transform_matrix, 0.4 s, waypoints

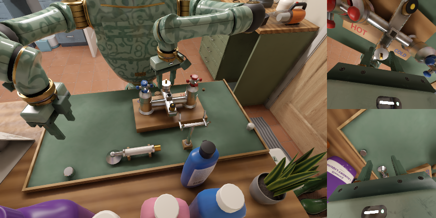R 578 -239 1038, 0 1 -100, -97 24 0, 54. L 402 90 1007, 0 0 -100, 33 -94 0, 44. Base. Camera 892 -19 1440, -63 13 -76, 17 98 3
right matrix: -0.244 -0.970 0.004 0.578 -0.970 0.244 0.008 -0.239 -0.009 -0.002 -1.000 1.038; gripper: 0.054
left matrix: 0.944 0.331 -0.002 0.402 0.331 -0.944 0.001 0.090 -0.002 -0.002 -1.000 1.007; gripper: 0.044
base: 0.000 0.000 0.000

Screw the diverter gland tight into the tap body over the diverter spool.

right matrix: -0.243 -0.970 0.005 0.578 -0.970 0.243 0.008 -0.238 -0.009 -0.003 -1.000 1.038
left matrix: 0.332 0.943 -0.008 0.402 0.943 -0.332 0.003 0.090 0.001 -0.008 -1.000 1.007
